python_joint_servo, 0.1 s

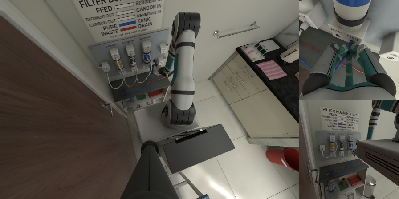R joints 20 54 120 -45 -48 145, 611 -62 182, 74 29 -61, -21 -77 -61, 8, tips 0 -12 146, 9 -3 146, 4 8 145, -8 12 147, -11 -6 147. Torso joints 893. Base. Camera -6 168 1013, 34 -11 -93, -31 -95 0
arm.servo_j([0.352, 0.949, 2.091, -0.781, -0.837, 2.539])
arm.gripper.move(0.008)
arm.move_thumb(0.000, -0.012, 0.146)
arm.move_index(0.009, -0.003, 0.146)
arm.move_middle(0.004, 0.008, 0.145)
arm.move_ring(-0.008, 0.012, 0.147)
arm.move_little(-0.011, -0.006, 0.147)
torso.move(0.893)
base.move(0.000, 0.000, 0.000)

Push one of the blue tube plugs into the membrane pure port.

arm.servo_j([0.344, 0.959, 2.067, -0.762, -0.850, 2.535])
arm.gripper.move(0.000)
arm.move_thumb(0.000, -0.007, 0.144)
arm.move_index(0.002, -0.001, 0.142)
arm.move_middle(0.002, 0.004, 0.142)
arm.move_ring(-0.003, 0.004, 0.143)
arm.move_little(-0.004, -0.002, 0.142)
